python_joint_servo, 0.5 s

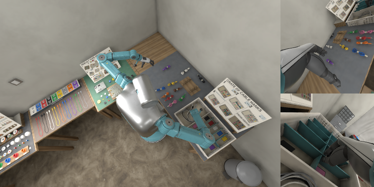R joints 64 59 -102 108 44 -100 161, 339 -422 58, 0 -10 -99, -15 -98 10, 0, tips 15 39 124, 21 52 125, 4 53 125. L joints 44 107 -45 133 99 -41 -4, 348 345 308, 0 0 -100, -83 56 0, 96, tips 15 12 123, 21 -106 124, 4 -106 125. Torso joints 374. Base. Camera -54 -335 1450, 12 39 -91, 76 -63 -17
right.servo_j([1.109, 1.032, -1.783, 1.883, 0.761, -1.741, 2.807])
right.gripper.move(0.000)
right.move_thumb(0.015, 0.039, 0.124)
right.move_index(0.021, 0.052, 0.125)
right.move_middle(0.004, 0.053, 0.125)
left.servo_j([0.767, 1.861, -0.780, 2.329, 1.724, -0.719, -0.063])
left.gripper.move(0.096)
left.move_thumb(0.015, 0.012, 0.123)
left.move_index(0.021, -0.106, 0.124)
left.move_middle(0.004, -0.106, 0.125)
torso.move(0.374)
base.move(0.000, 0.000, 0.000)

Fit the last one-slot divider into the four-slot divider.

right.servo_j([1.112, 1.038, -1.780, 1.894, 0.762, -1.747, 2.807])
right.gripper.move(0.011)
right.move_thumb(0.015, 0.032, 0.124)
right.move_index(0.021, 0.060, 0.125)
right.move_middle(0.004, 0.061, 0.125)
